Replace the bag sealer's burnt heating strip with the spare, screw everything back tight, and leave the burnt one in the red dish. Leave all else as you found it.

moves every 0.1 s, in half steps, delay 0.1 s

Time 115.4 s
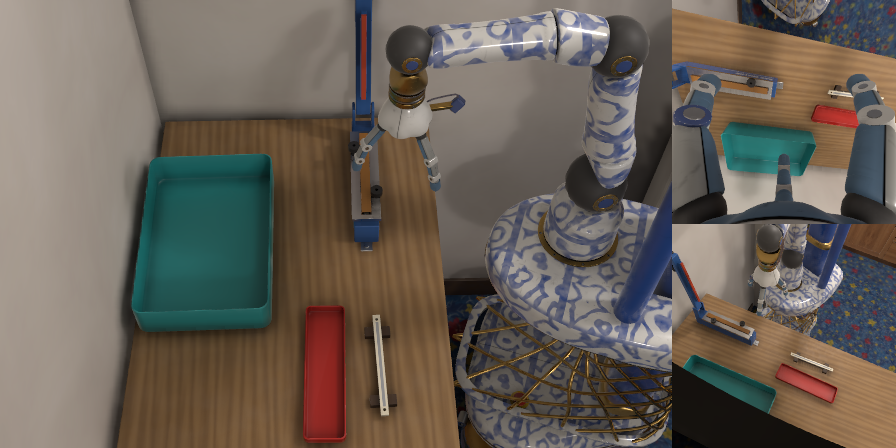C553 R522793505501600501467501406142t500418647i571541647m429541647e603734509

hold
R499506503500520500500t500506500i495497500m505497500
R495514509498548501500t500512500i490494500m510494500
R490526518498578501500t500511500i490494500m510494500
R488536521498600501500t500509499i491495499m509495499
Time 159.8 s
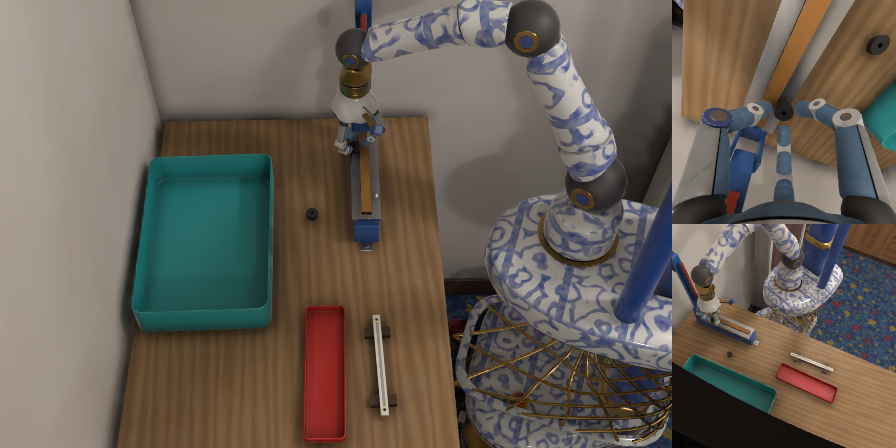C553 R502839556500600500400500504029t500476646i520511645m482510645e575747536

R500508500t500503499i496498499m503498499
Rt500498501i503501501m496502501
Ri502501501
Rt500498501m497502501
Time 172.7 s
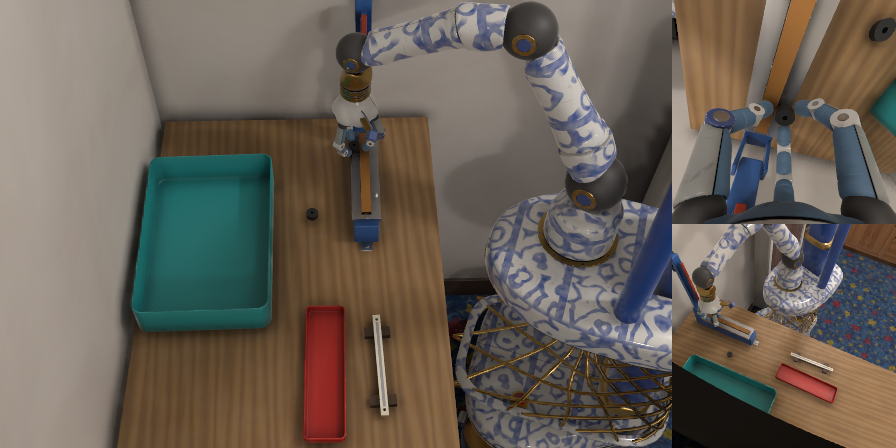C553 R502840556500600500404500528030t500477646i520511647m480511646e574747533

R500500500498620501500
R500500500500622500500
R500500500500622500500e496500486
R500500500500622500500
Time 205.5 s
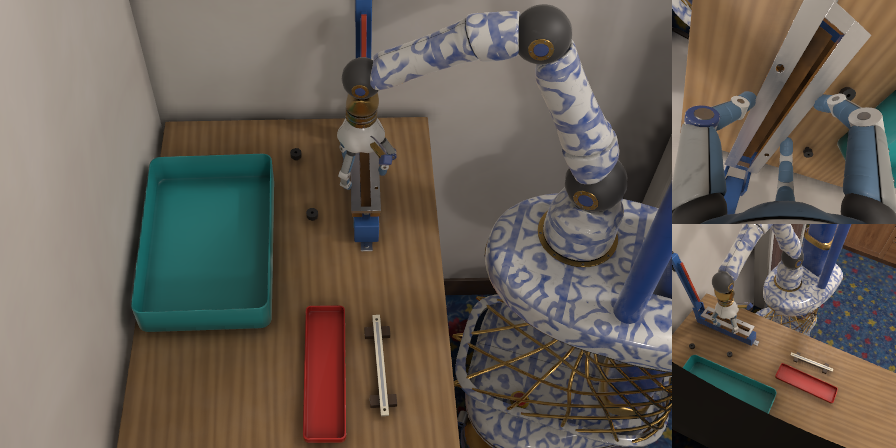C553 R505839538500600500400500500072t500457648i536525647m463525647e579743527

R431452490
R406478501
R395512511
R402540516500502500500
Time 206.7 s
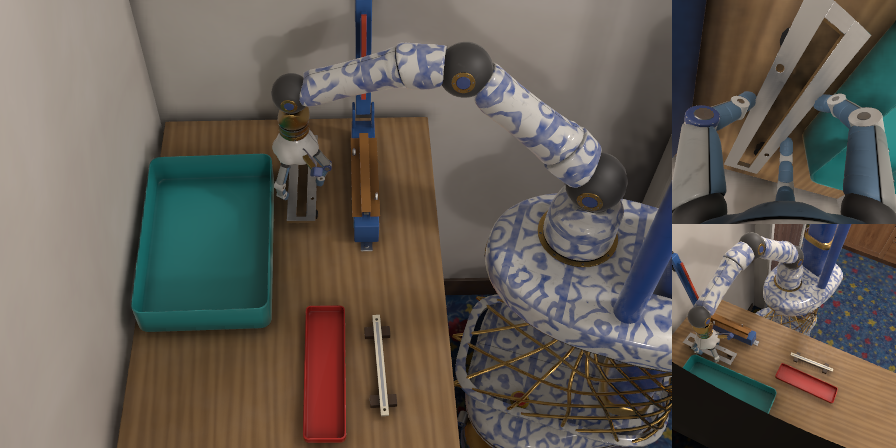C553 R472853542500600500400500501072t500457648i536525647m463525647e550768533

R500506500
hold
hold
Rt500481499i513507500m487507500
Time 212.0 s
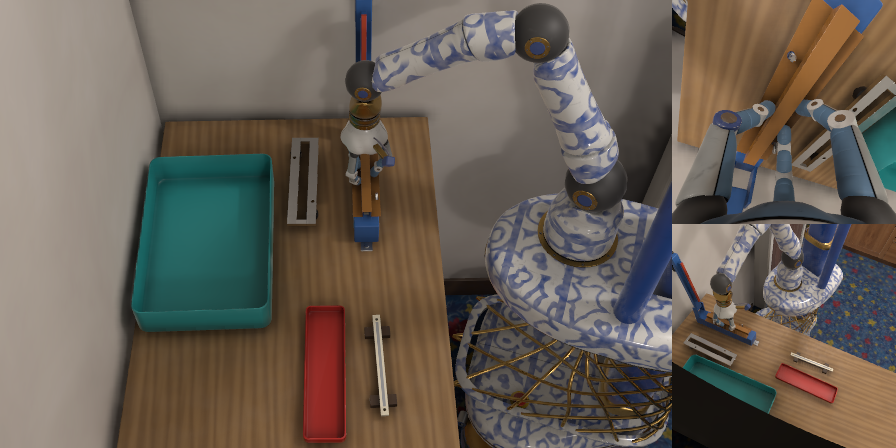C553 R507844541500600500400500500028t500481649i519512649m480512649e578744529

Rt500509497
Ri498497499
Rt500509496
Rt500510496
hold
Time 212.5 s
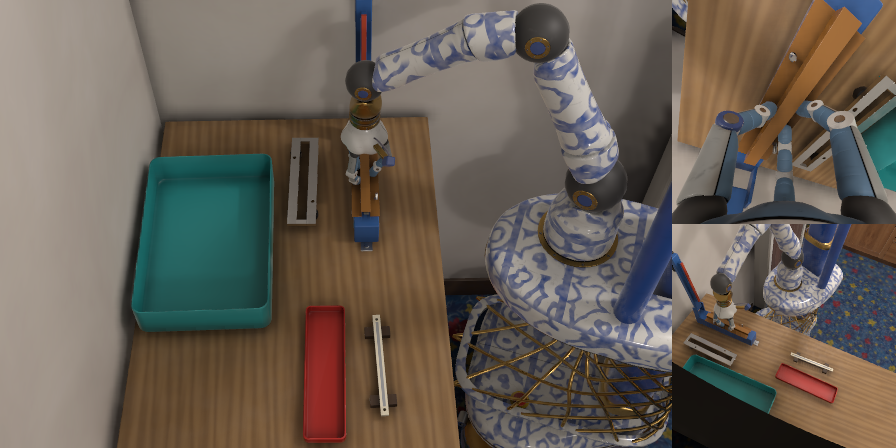C553 R507844541500600500400500500027t500482648i519513649m480513650e578744529

hold
R500496500
R500490500
R500480500
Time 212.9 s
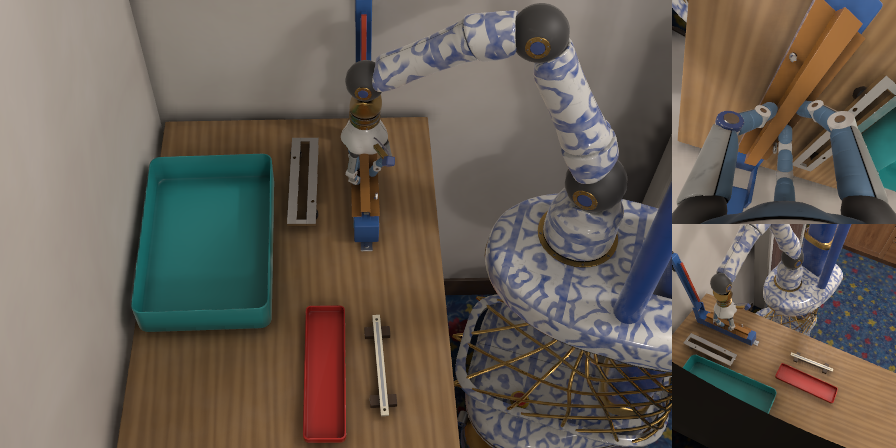C553 R507844541500600500400500500027t500483648i519514649m480514650e578744529

R501474502
R501466502
R502458499
R508444498
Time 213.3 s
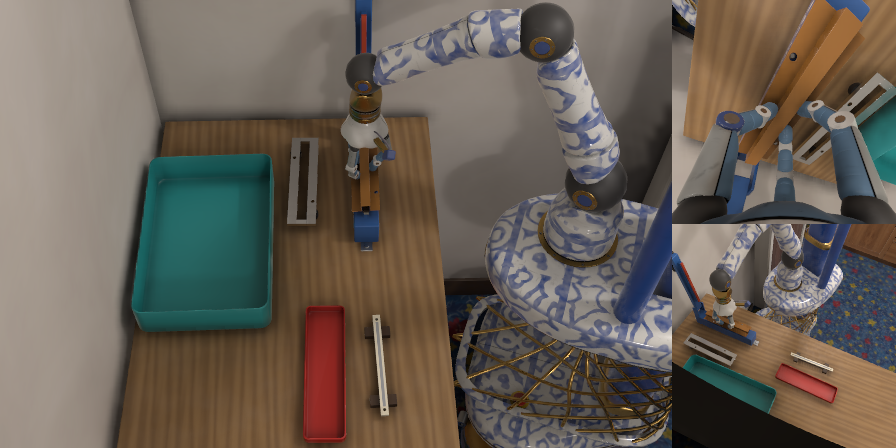C553 R507839541500600500400500500027t500483648i519514649m480514650e580743528

R520436500
R549452502
R575480501
R578526502502500499500
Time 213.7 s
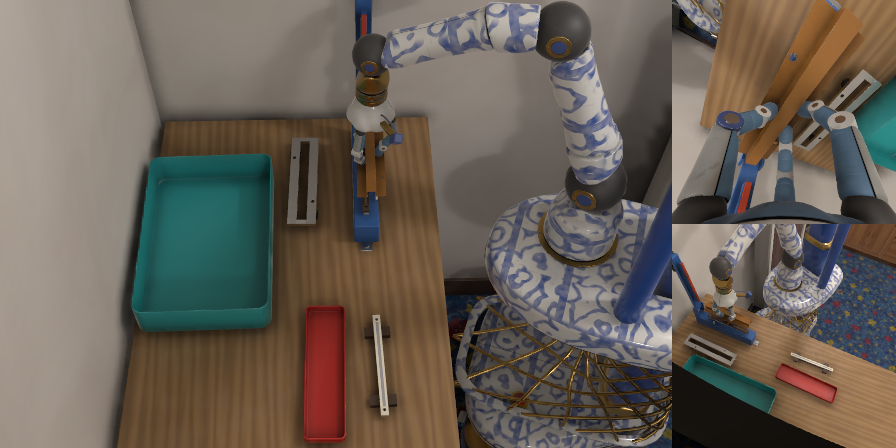C553 R511828541500600500400500500027t500483648i519514649m480514650e587739524

R562566500
R542594501
R527598501
R513586500
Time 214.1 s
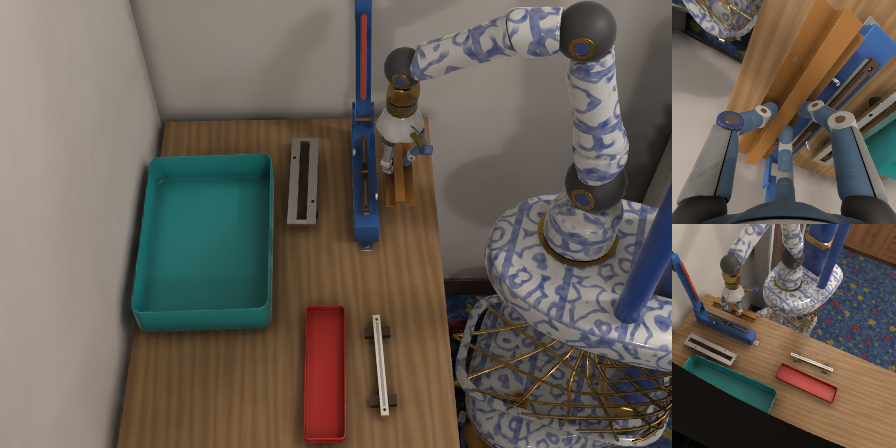C553 R525839541500600500400500500027t500483648i519514649m480514650e593737521

R506570499
R504550498
R500532500
R500520500
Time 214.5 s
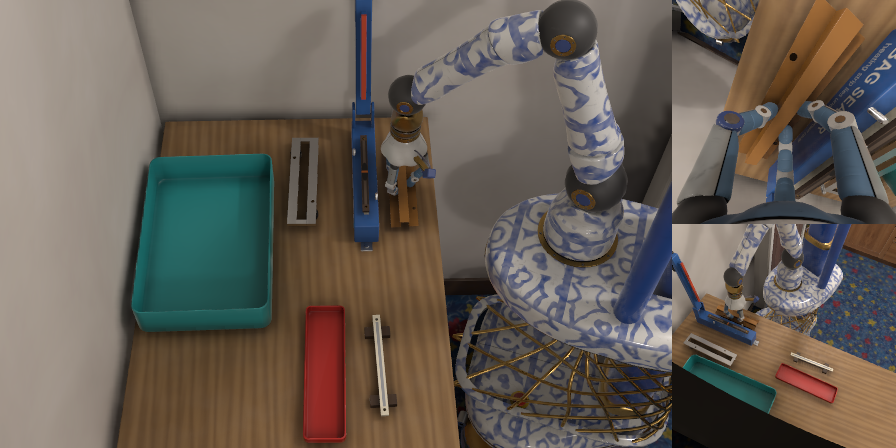C553 R527855541500600500400500500027t500483648i519514649m480514650e587740526

R500512500
R500506500
hold
hold
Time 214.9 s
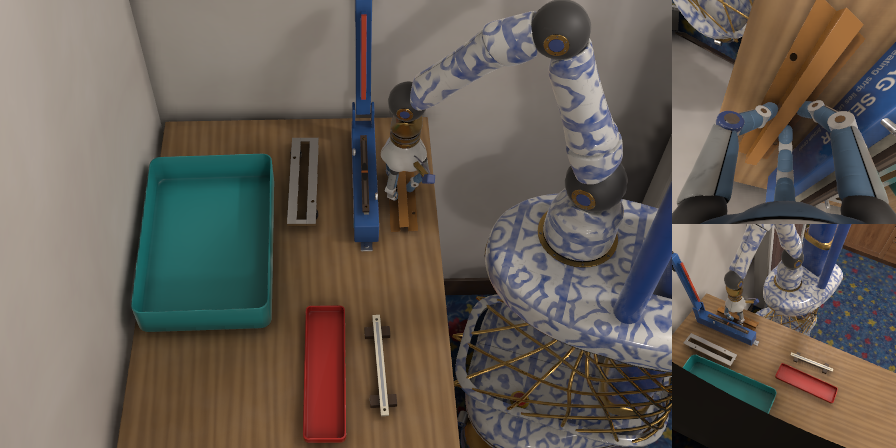C553 R527858541500600500400500500027t500483648i519514649m480514650e585740527

Rt500503499i499498499m501498499
Rt500499500i499500500m501500500
Ri501500500m499500500
Rt500499500i502501500m498501500
R500494500t500498500i503501500m497501500
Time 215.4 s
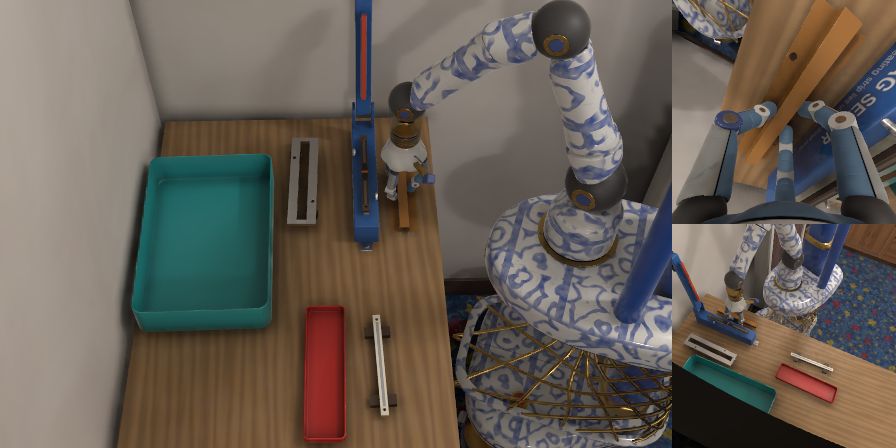C553 R527858541500600500400500500029t500481648i519515649m480515650e585740527

R500488500i503501500m497501500
R500480500t500492499i506501499m495501499
R500474500i504500498m497500497
R498462501i501498498m499499497
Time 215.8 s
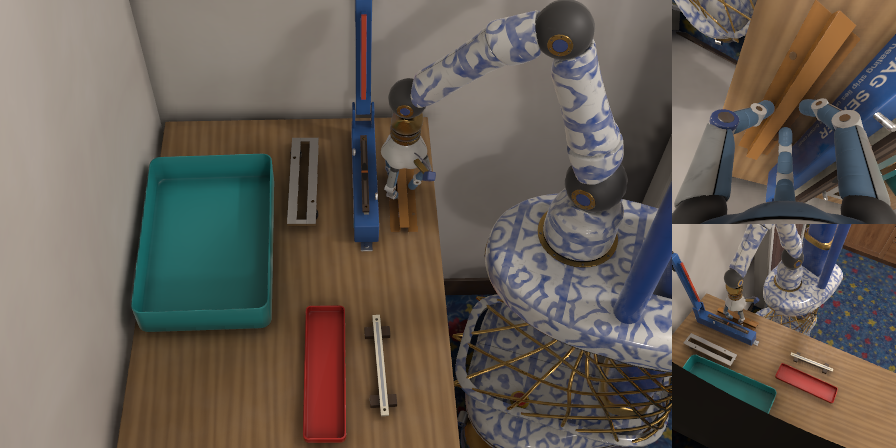C553 R527855541500600500400500500038t500476648i524516648m476516649e587740526

R496448500t500498499m501498498
R489430501t500500499
R478416501i499499500
R461416500m501499500
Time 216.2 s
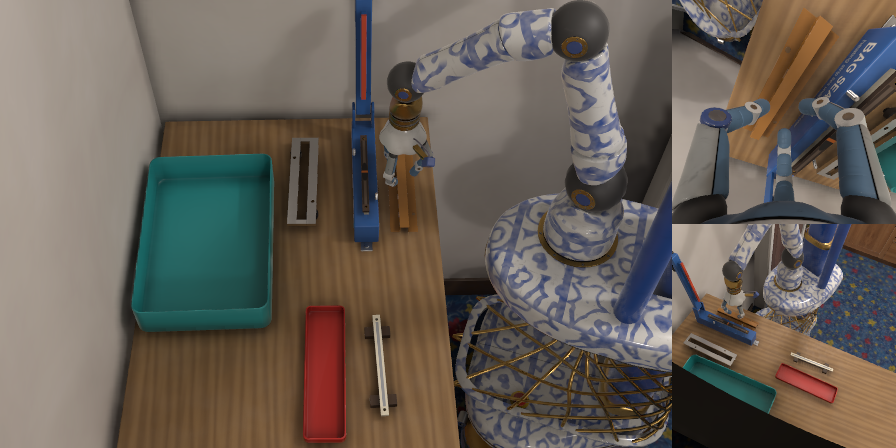C553 R525843541500600500400500500039t500473647i524514647m476514647e591738523

R443428500
R428462500
R422496498
R440526499
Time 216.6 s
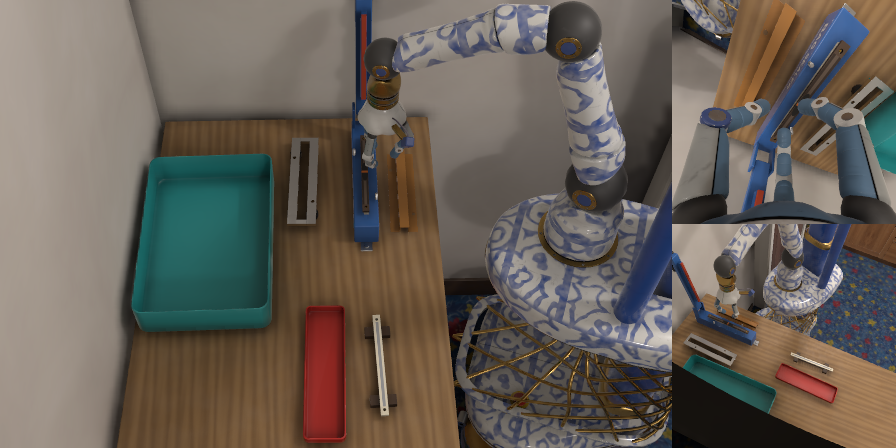C553 R513831541500600500400500500037t500473647i523514647m477514647e588739523

R467540500
R489536501
R496526500
R500526500
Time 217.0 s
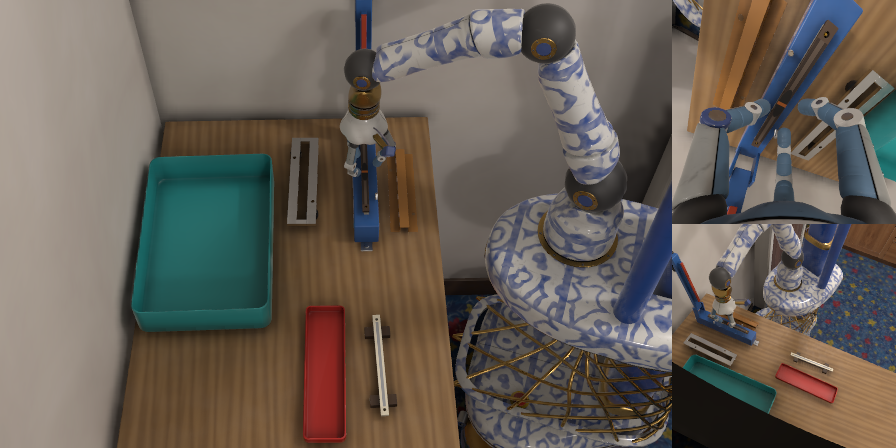C553 R506838541501600500400501500037t500473647i523514647m477513647e580743527

R500532500
R500528500
R500518500
R501508502
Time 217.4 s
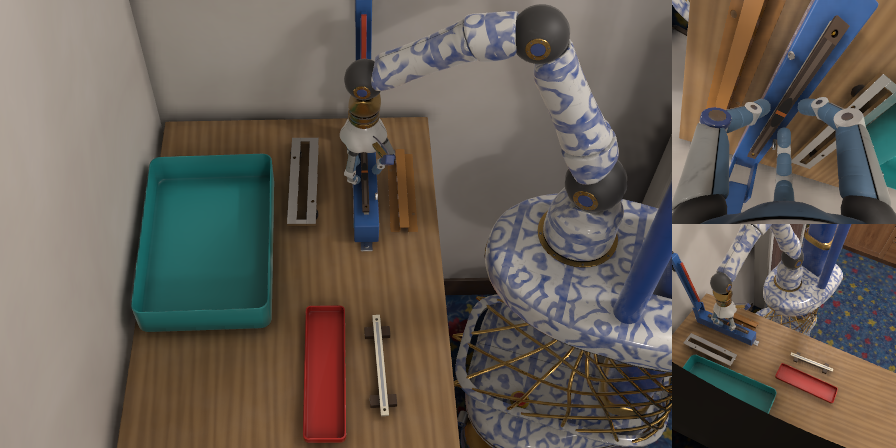C553 R506843541500600500400500500037t500473647i523514647m477513647e578744528

hold
R500500500
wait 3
Rt500503501i498498501m502498501
hold
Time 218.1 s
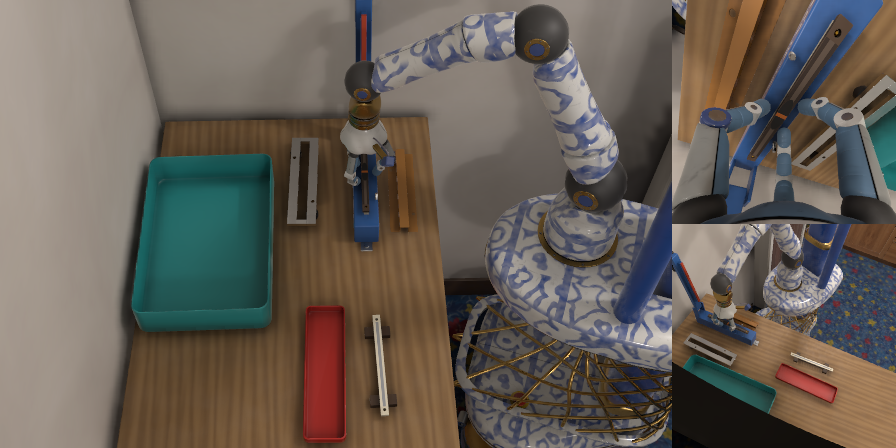C553 R506844541500600500400500500037t500473647i523514647m477513647e577744528

Rt500503501i498498501m503499501
Rt500503501i497499501m503499501
Rt500503501i497499501
Rt500503501i496498500m503498500
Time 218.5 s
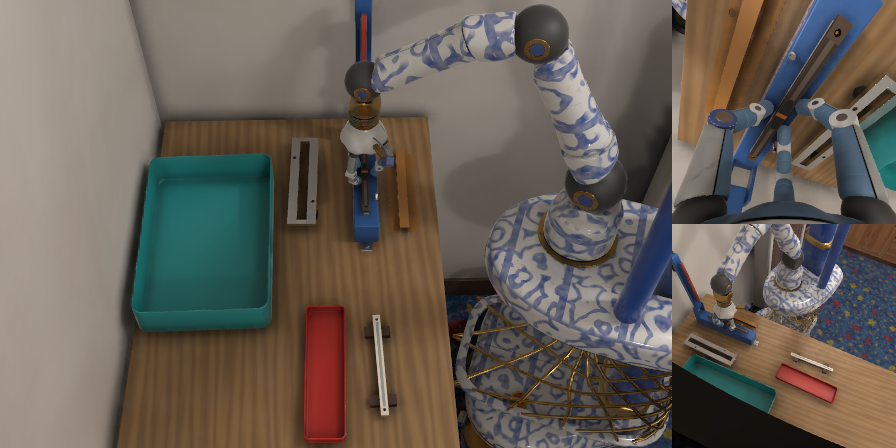C553 R506844541500600500400500500030t500478648i521512649m480512648e577744528

Rt500504500i496497499m504497499
Rt500505500i495497499m504497499
Rt500505499i495497498m504498499
Rt500506499i495497498m504498499
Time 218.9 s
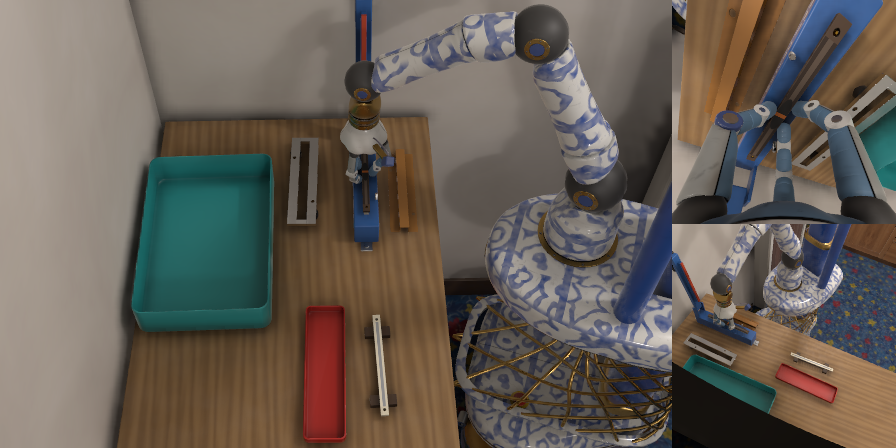C553 R506844541500600500400500500021t500482649i516509648m484510648e577744528

Rt500507498i495496498m504497499
Rt500507498i495496498
R500498500t500509497i496495498m503495499
R500492500t500510496i496494497m504494497
R500484500t500511495i497493497m504493497
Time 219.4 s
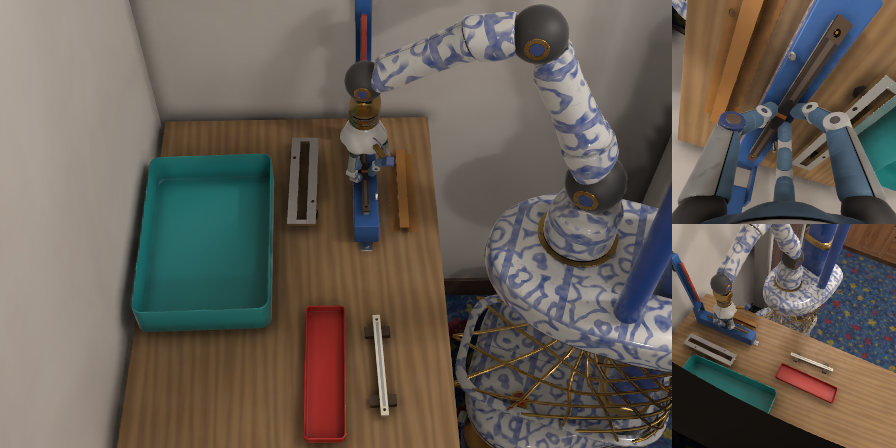C553 R506844541500600500400500500018t500484649i514509648m485510648e577744528

R500474500
R500470496
R497468475
R492468449
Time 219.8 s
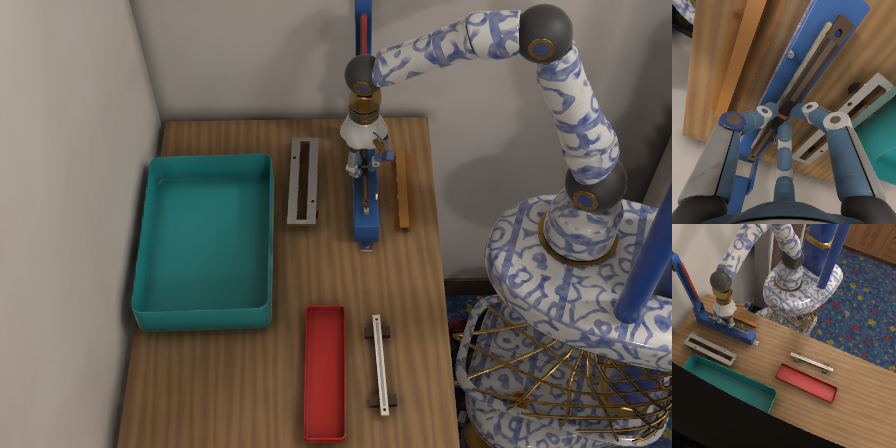C553 R506840541500600500400500500017t500484649i514509647m486509648e579743527

R486474421
R482484403
R480492393
R480496393e480506481
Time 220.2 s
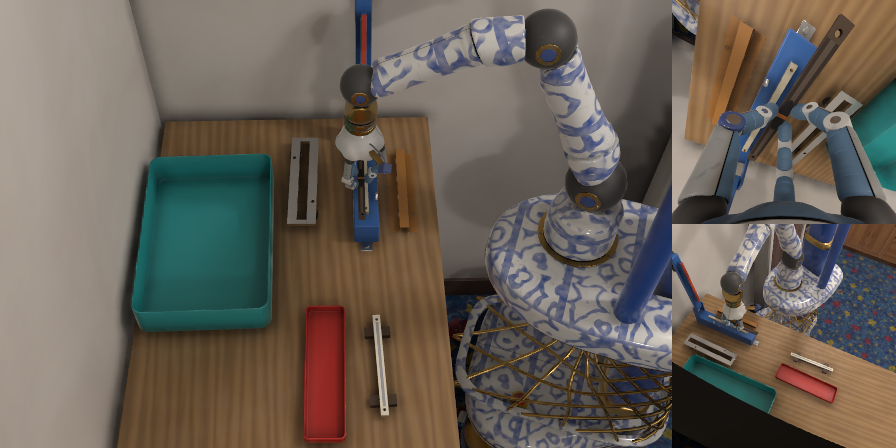C553 R503834526500600501400500500017t500484649i514509647m486509648e579742522

R480500393
R481502392
R481504390
R481506392497502499500
